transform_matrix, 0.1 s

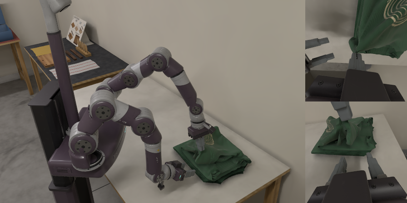R 445 25 124, 60 65 -46, 74 -68 1, 55. L 508 104 197, 11 -8 -99, 83 55 5, 2. Base. Camera 479 -1069 1137, -14 85 -50, 99 13 -6
right matrix: 0.307 0.737 0.602 0.445 0.344 -0.676 0.652 0.025 0.887 0.007 -0.461 0.124; gripper: 0.055
left matrix: -0.545 0.831 0.112 0.508 0.829 0.554 -0.077 0.104 -0.126 0.051 -0.991 0.197; gripper: 0.002
base: 0.000 0.000 0.000

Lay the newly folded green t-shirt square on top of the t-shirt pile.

right matrix: 0.314 0.725 0.613 0.444 0.339 -0.689 0.641 0.033 0.887 0.006 -0.462 0.125; gripper: 0.052
left matrix: -0.546 0.830 0.112 0.508 0.828 0.555 -0.077 0.104 -0.126 0.050 -0.991 0.197; gripper: 0.000
